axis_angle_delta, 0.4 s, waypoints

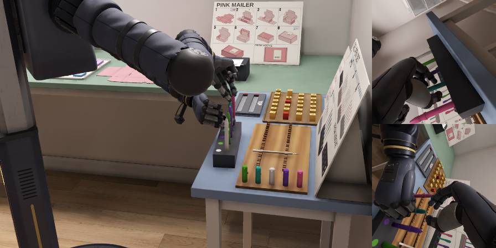R 467 -221 154, 36 -35 -86, 70 72 0, 20, tips 15 29 124, 24 64 125, 6 64 125, -10 40 66, -21 39 60. L 468 -221 67, 71 -66 -26, 68 73 0, 9, tips 15 -30 124, 15 -64 125, 6 -43 74, -10 -40 64, -22 -39 59. Base. Camera -205 -1308 615, 40 83 -39, 89 -45 -5

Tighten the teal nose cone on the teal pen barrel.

right gripper: 2.0; thumb: 0.0 0.0 0.0; index: 0.0 0.0 0.0; middle: 0.0 0.0 0.0; ring: 0.0 0.0 0.0; little: 0.1 -0.1 -0.1
left position: -0.7 0.7 0.3; gripper: 0.9; index: 0.0 0.0 0.0; middle: 0.0 0.0 0.1; ring: 0.0 0.0 0.2; little: 0.0 0.0 0.0
base: 0.0 0.0 0.0
